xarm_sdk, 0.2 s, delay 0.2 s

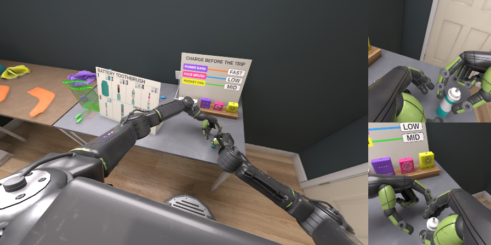R 444 -44 69, 35 48 -81, 81 -59 0, 20, tips 15 30 124, 24 63 125, 7 66 126, -10 41 60, -22 40 54. L 476 -35 53, -66 -39 -64, -51 86 0, 51, tips 15 -14 124, 24 -80 125, 6 -79 125, -10 -40 66, -21 -40 60. Base. Camera 96 20 619, 59 17 -79, 27 -96 0
right.set_servo_cartesian([444.3, -44.0, 69.2, 179.8, -36.1, 54.1])
right.set_gripper_position(177)
right.move_thumb(14.7, 29.9, 124.0)
right.move_index(23.6, 63.4, 125.0)
right.move_middle(7.2, 66.4, 125.7)
right.move_ring(-10.2, 40.8, 59.8)
right.move_little(-22.0, 40.2, 54.0)
left.set_servo_cartesian([476.0, -35.2, 52.7, 179.8, -50.0, -149.3])
left.set_gripper_position(451)
left.move_thumb(14.8, -13.5, 123.9)
left.move_index(24.0, -79.6, 125.0)
left.move_middle(6.0, -79.2, 125.0)
left.move_ring(-9.8, -40.4, 66.3)
left.move_little(-21.1, -39.5, 59.6)
base.move(0.0, 0.0, 0.0)

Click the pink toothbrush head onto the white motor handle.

right.set_servo_cartesian([444.5, -43.9, 69.0, 179.9, -36.3, 54.1])
right.set_gripper_position(423)
right.move_thumb(14.7, 16.0, 124.0)
right.move_index(23.6, 77.4, 125.0)
right.move_middle(6.3, 78.2, 124.7)
right.move_ring(-10.2, 40.7, 63.6)
right.move_little(-21.0, 39.3, 58.0)
left.set_servo_cartesian([476.0, -35.0, 53.3, 179.7, -50.1, -148.9])
left.set_gripper_position(325)
left.move_thumb(15.4, -20.7, 123.9)
left.move_index(23.5, -75.3, 125.0)
left.move_middle(5.9, -75.5, 125.0)
left.move_ring(-9.8, -40.4, 64.8)
left.move_little(-21.7, -39.6, 59.1)
base.move(0.1, 0.2, 0.0)
